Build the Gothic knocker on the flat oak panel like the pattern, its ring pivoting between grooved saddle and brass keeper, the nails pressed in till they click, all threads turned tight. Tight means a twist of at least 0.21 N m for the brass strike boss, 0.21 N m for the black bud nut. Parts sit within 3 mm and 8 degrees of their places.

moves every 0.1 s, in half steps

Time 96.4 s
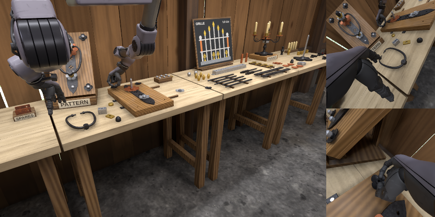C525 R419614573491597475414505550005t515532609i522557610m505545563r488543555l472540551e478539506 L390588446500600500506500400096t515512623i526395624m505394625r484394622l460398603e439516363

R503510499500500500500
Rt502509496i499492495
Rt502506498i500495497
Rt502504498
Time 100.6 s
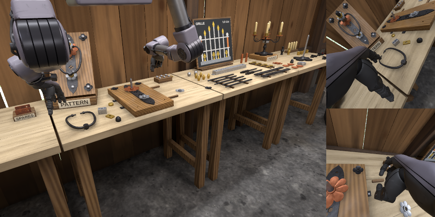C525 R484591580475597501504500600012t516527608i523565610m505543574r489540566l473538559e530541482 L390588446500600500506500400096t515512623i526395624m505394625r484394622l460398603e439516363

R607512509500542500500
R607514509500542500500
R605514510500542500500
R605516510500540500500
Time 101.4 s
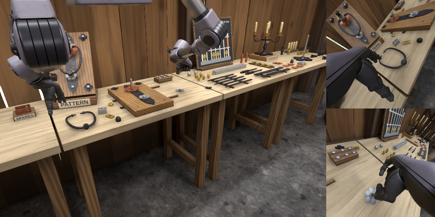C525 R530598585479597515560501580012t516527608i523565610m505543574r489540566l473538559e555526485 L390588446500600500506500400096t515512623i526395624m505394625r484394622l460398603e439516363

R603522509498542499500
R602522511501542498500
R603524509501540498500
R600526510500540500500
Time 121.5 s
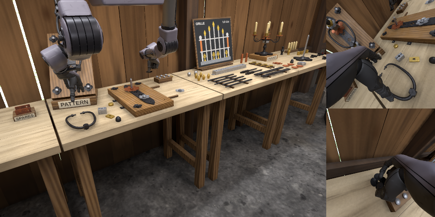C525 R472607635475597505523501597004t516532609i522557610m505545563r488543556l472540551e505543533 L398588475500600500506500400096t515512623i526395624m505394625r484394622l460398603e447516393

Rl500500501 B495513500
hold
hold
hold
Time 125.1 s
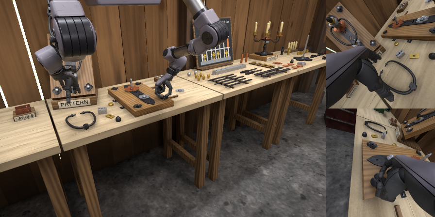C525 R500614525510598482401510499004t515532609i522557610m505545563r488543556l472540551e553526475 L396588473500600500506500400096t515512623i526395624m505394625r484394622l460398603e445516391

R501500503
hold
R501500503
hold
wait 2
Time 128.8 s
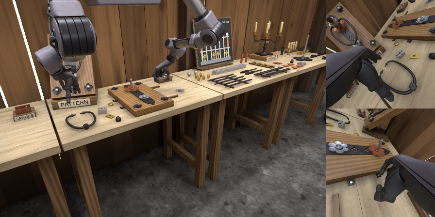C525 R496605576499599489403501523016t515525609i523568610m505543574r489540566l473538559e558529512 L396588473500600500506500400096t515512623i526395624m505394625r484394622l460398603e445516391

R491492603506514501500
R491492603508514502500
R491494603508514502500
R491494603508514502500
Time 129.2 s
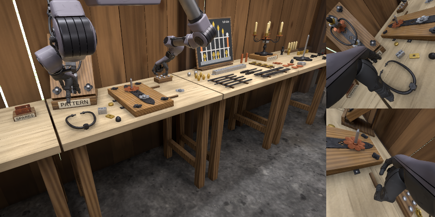C525 R495603595496600493405499532015t515526609i523568610m505543574r489540566l473538559e551532525 L396588473500600500506500400096t515512623i526395624m505394625r484394622l460398603e445516391

R492496601508516502500
R491498603508516502500
R492500597506514501500
R494504580506510501500
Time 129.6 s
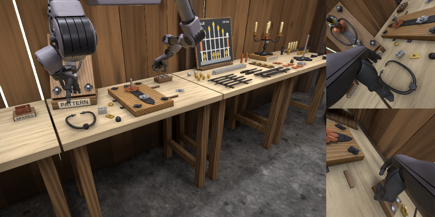C525 R493603618494600498409495542015t515526609i523568610m505543574r489540566l473538559e539533538 L396588473500600500506500400096t515512623i526395624m505394625r484394622l460398603e445516391

R496508558504508500500
R498508530
hold
hold
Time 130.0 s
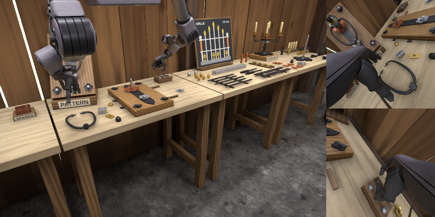C525 R492604629494600501411494546015t515526609i523568610m505543574r489540566l473538559e534533544 L396588473500600500506500400096t515512623i526395624m505394625r484394622l460398603e445516391

hold
hold
hold
R502526501
R501552503502502501500
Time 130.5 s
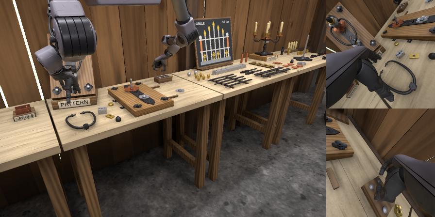C525 R493606628494600501411494546015t515526609i523568610m505543574r489540566l473538559e533533544 L396588473500600500506500400096t515512623i526395624m505394625r484394622l460398603e445516391

R499556502
R500550500
R501538503
R501530503t500501500i500498500
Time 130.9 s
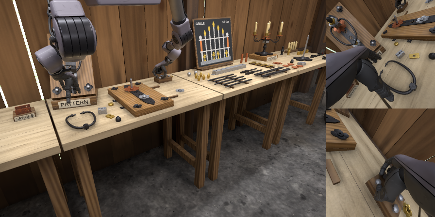C525 R492617629494600502412493547015t515526609i523568610m505543574r489540566l473538559e526533548 L396588473500600500506500400096t515512623i526395624m505394625r484394622l460398603e445516391

R500518500t500504500i499495500
hold
Ri500495500
Rt500502500i500495500
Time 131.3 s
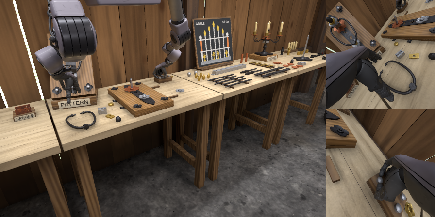C525 R493619629494600502412494547010t516528608i522563610m505543574r489540566l473538559e525533549 L396588473500600500506500400096t515512623i526395624m505394625r484394622l460398603e445516391

R498502499t500502500i500495500
Rt500502500i500495500
Rt500499500i500499499
Rt501504498i500495497m500500499r500500499l500500499
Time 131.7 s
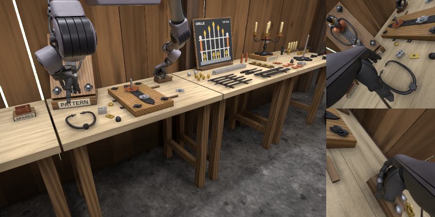C525 R492619629494600502412494547007t515529608i522559610m505543574r489540566l473538559e524533549 L396588473500600500506500400096t515512623i526395624m505394625r484394622l460398603e445516391

R501494498t501510496i499491494m500500497r500500497l500500497
R501486498t502515494i499487492
R500476500t502514495i499488493m500500497r500500497
R500468500t502515494i499486492m500500497r500500497l500500498
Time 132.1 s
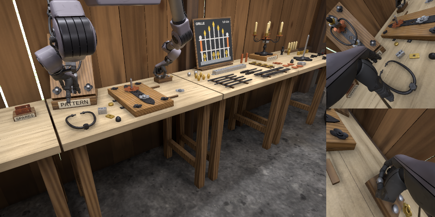C525 R492615629494600502412494547005t515531608i522558609m505544571r489540563l473538556e526533547 L396588473500600500506500400096t515512623i526395624m505394625r484394622l460398603e445516391

R501464498m500500497l500500498
R500462500t503514494m500500497r500500497l500500498
R500474500m500500497r500500497l500501498
hold
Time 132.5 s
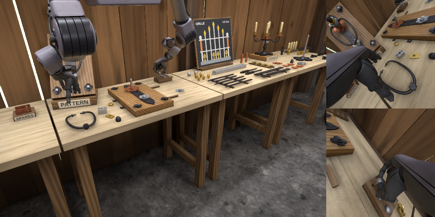C525 R492609629494600502412494547005t514531608i522557609m505544567r489540560l473538554e531533545 L396588473500600500506500400096t515512623i526395624m505394625r484394622l460398603e445516391

Rm500500497r500501497l500501498
hold
R496498498500498500500
R486490488500494500500m500501498r500501499l500501498
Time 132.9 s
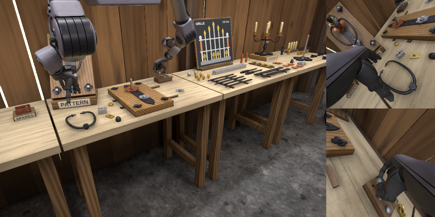C525 R492609628494600502411494546005t514531608i522557609m505544565r488541557l472539552e531533544 L396588473500600500506500400096t515512623i526395624m505394625r484394622l460398603e445516391

R469482473500486500500
R446480455499478502500
R427482439499470502500
R420486431499466502500
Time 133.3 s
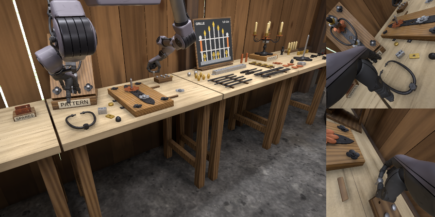C525 R479605618493600501405493529005t514531608i522557609m505545563r488542556l472540551e530536539 L396588473500600500506500400096t515512623i526395624m505394625r484394622l460398603e445516391

R419492433501466503500
R419494433499468502500
R418496432499466502500
R418498432499466502500
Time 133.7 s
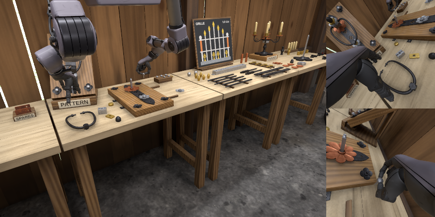C525 R462604603492600499400492504005t514531608i522557609m505545563r488542556l472540551e521541533 L396588473500600500506500400096t515512623i526395624m505394625r484394622l460398603e445516391

R419500430499466502500
R421502434499468502500
R421504434499466502500
R426508438499468502500
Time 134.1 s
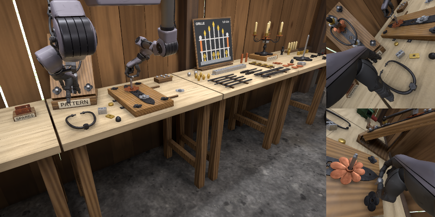C525 R447604590491600497402491483005t514531608i522557609m505545563r488542556l472540551e506544526 L396588473500600500506500400096t515512623i526395624m505394625r484394622l460398603e446516391

R437514446497474501500
R461522467497484501500
R484526488
R498516499
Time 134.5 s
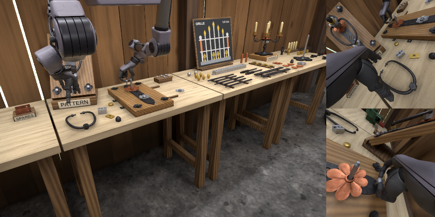C525 R438609583491599495405490471005t514531608i522557609m505545563r488542556l472540551e496544525 L396588473500600500506500400096t515512623i526395624m505394625r484394622l460398603e445516391

R500506500500500500500
Rt505515494r500501500
hold
Rt505517492i499484490
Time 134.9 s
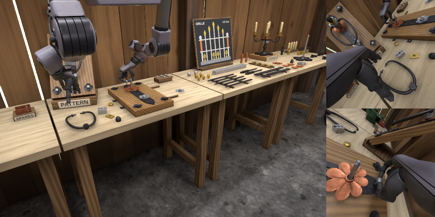C525 R438609583491599495405490471005t515531608i522558610m505545563r488543556l472540551e496544525 L396588473500600500506500400096t515512623i526395624m505394625r484394622l460398603e445516391

R503500499t504519490i499482488
R503504499i499481487
R502508501t504521489i498480487
R499510502
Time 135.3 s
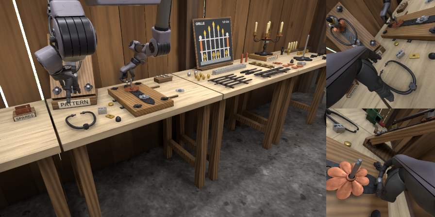C525 R438610583491599495405490471005t515532608i522557610m505545563r488543556l472540551e496544525 L396588473500600500506500400096t515512623i526395624m505394625r484394622l460398603e445516391

R499510502
R501510498
R501510498
R503510499
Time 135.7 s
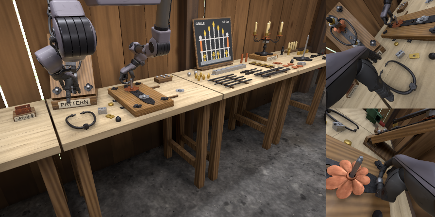C525 R438612583491599495405490471004t515532608i522557610m505545563r488543556l472540551e496544525 L396588473500600500506500400096t515512623i526395624m505394625r484394622l460398603e445516391

R503512499
R504514497
hold
hold
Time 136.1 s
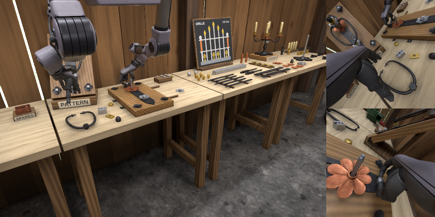C525 R438614582491599495405490471003t514533607i522557610m505545563r488543556l472540551e496544526 L396588473500600500506500400096t515512623i526395624m505394625r484394622l460398603e445516391

hold
hold
R500500500
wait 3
R502502501t504512495i499487492
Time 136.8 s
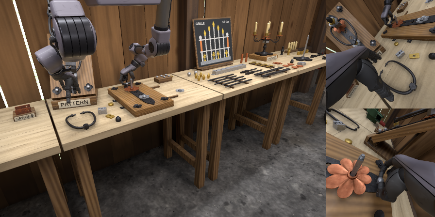C525 R438614582491599495405490471003t514533607i522557610m505545563r488543556l472540551e496544526 L396588473500600500506500400096t515512623i526395624m505394625r484394622l460398603e445516391

R503504499t501502499i500497499
Rt500499500i500500501
R503502499i500501500
R500490500503500495500t500499500
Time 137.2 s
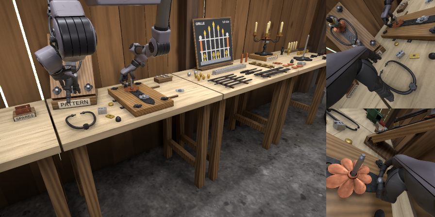C525 R438614582491599495405490471006t514531607i522559611m505545563r488543556l472540551e496544526 L396588473500600500506500400096t515512623i526395624m505394625r484394622l460398603e445516391

R500480500504500491500i500501499
R497480501t500497500i500503499
R499488502t501497500i501505499m500499504r500499503l500499503
Rt501499501i500504500m500500506r500498506l501498505
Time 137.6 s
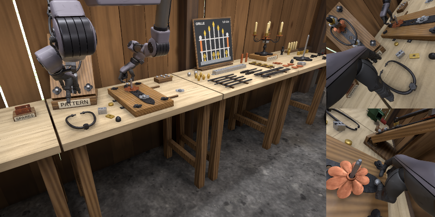C525 R438610583495600497405494471010t514528607i522563609m505544565r488542558l472540552e495544524 L396588473500600500506500400096t515512623i526395624m505394625r484394622l460398603e445516391

Rm500500506r500497507l501497506
Rt501501501m500500506r500498506l500499505
Rm500499505r500499504l500500504
Rm500499504
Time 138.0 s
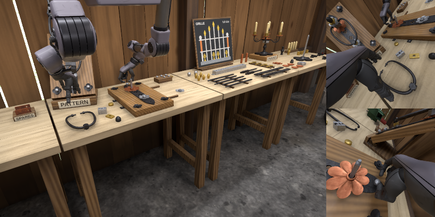C525 R438610583495600497405494470010t515529608i522564610m505543572r489540565l473538558e495544524 L396588473500600500506500400096t515512623i526395624m505394625r484394622l460398603e445516391

hold
Rm500500501r500500501
R498500499
hold
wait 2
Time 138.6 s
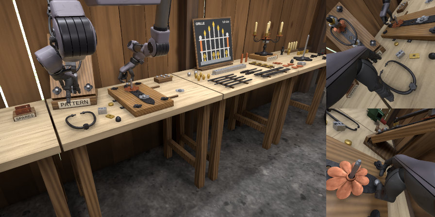C525 R438610583495600497405494470010t515529608i522564610m505543574r489540566l473538559e495544524 L396588473500600500506500400096t515512623i526395624m505394625r484394622l460398603e445516391

Rt500502500i500498500
Rt500505500i499495500
hold
Ri500495500
Rt500502500i500495500
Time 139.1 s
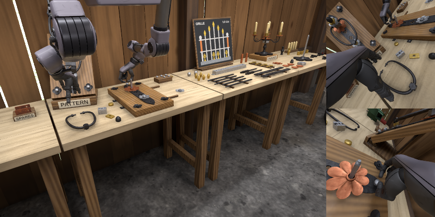C525 R438610583495600497405494470003t515534608i522559610m505543574r489540566l473538559e495544524 L396588473500600500506500400096t515512623i526395624m505394625r484394622l460398603e445516391

Rt500502500
R501506498t500503500
R504512497t500501500
R504520496t501503498i500496498m500500499r500500499
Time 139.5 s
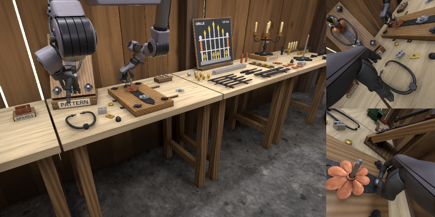C525 R438611582495600497405494470000t516537608i522555610m505543574r489540566l473538559e495544524 L396588473500600500506500400096t515512623i526395624m505394625r484394622l460398603e445516391

R506528492t501506497i499492495m500500497r500500497l500500498
R508532488t501509496i499490494
R512538486t501511496i499489494m500500497r500500497l500500497
R513538487m500500497r500500497
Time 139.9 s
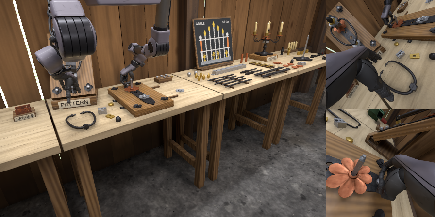C525 R438614582494600498405494470000t516540604i521551606m505543571r489540563l473538557e495544524 L396588474500600500506500400096t515512623i526395624m505394625r484394622l460398603e445516391

R512532486m500500497l500500498
R511530487m500500497r500500497l500500498
R509526491
R505510494t501505500i499495499m500500501r500501500l500501500
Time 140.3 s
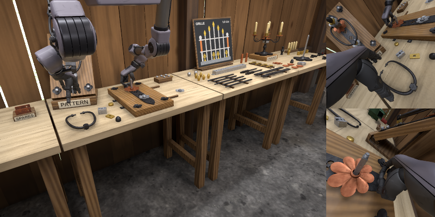C525 R439615582494600498405493471000t516540603i521551605m505543567r489540560l473538554e496544523 L396588474500600500506500400096t515512623i526395624m505394625r484394622l460398603e445516391

R500490500t500497503i500504503m500500504r500500504l500500503
R496476504t500492504i501510504m500500506r500500506l500499505
R491464509t500491503i501511503m500500505r500500505
R495474506r500500503
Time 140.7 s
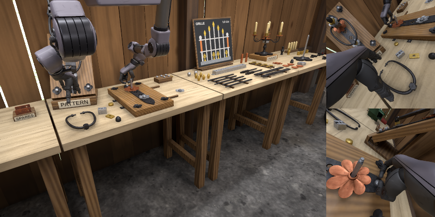C525 R438611582495600497405494470002t516534607i522559609m505543573r489540565l473537559e495544524 L396588473500600500506500400096t515512623i526395624m505394625r484394622l460398603e445516391

hold
hold
hold
R519494516500516500500t500499500
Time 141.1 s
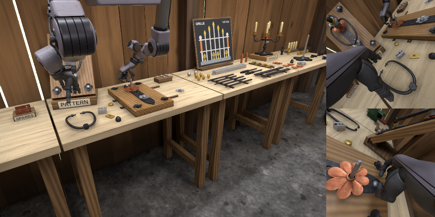C525 R438610582495600497405494470007t516531608i522562610m505543574r489540566l473537559e495544524 L396588473500600500506500400096t515512623i526395624m505394625r484394622l460398603e445516391

R541488534500534500500t500496500i501504500
R564486550500552500500t500494500i501505500
R576486558500562500500
R582486563500568500500
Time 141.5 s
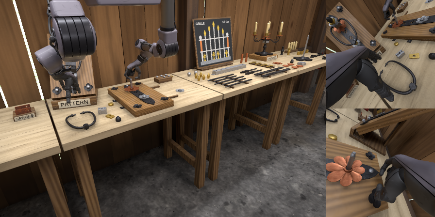C525 R450607592494600499400494505014t516526608i523567610m505543574r489540566l473537559e508545522 L396588473500600500506500400096t515512623i526395624m505394625r484394622l460398603e445516391

R583488566500570500500i500501500
R581490565502570501500
R581492565503570499500
R582492563503568499500
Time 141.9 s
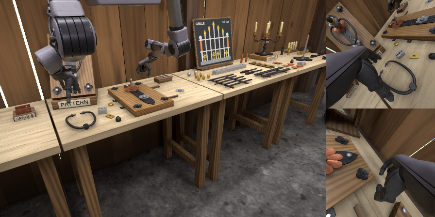C525 R468605606494600501416495554015t516525608i523567610m505543574r489540566l473537559e522544521 L396588473500600500506500400096t515512623i526395624m505394625r484394622l460398603e445516390

R581492565502570501500
R583494566500570500500
R583496566501570498500
R581496567502570496500
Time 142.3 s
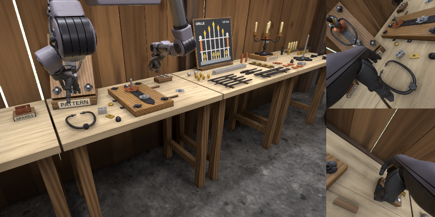C525 R486603620495600504453494588015t516525608i523568610m505543574r489540566l473537559e528542523 L396588473500600500506500400096t515512623i526395624m505394625r484394622l460398603e445516391

R581498565501570498500
R581498565501570498500
R580500564501568498500
R566506555501558498500
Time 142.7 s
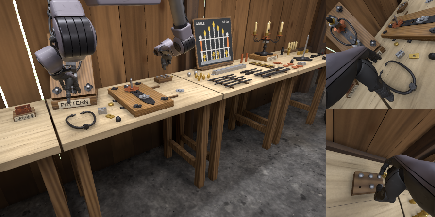C525 R503602634497600505501495600015t516525608i523568610m505543574r489540566l473537559e527540530 L396588473500600500506500400096t515512623i526395624m505394625r484394622l460398603e445516391

R551512541502544496500
R528510521502526496500
R508506506
hold
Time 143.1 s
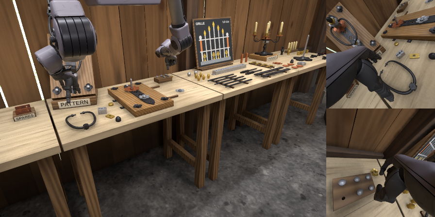C525 R510604640499600507522494597015t516525608i523568610m505543574r489540566l473537559e524539535 L396588473500600500506500400096t515512623i526395624m505394625r484394622l460398603e445516391

hold
R501526498498498499500
R503552495
R503556495
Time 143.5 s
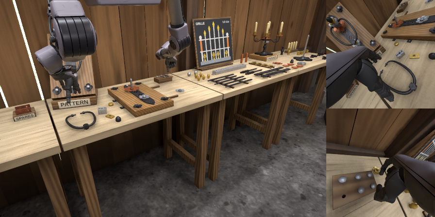C525 R510609639500600506521495598015t516525608i523568610m505543574r489540566l473537559e522540536 L396588473500600500506500400096t515512623i526395624m505394625r484394622l460398603e445516391

R501550498
R500540500
R500530500t500501500i500498500
R500516500t500505500i500495500
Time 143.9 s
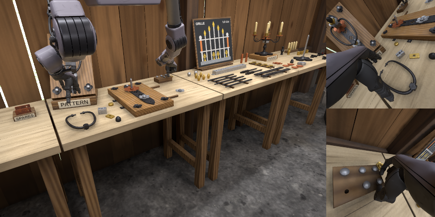C525 R510618639500600506521495598015t516525608i523568610m505543574r489540566l473537559e518539539 L396588473500600500506500400096t515512623i526395624m505394625r484394622l460398603e445516391

R500506500
Ri500495500
Ri500495500
Ri500495500
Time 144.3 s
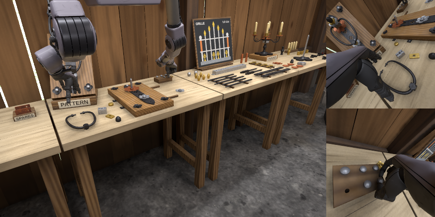C525 R510619639500600506521494598008t516530608i522562610m505543574r489540566l473537559e517539539 L396588473500600500506500400096t515512623i526395624m505394625r484394622l460398603e445516391

Rt500502501i500495500
Rt500501500i500498499
Rt501507497i500493495m500500498r500500498l500501498
R501494498t501512494i499489492m500500497r500500497l500500497
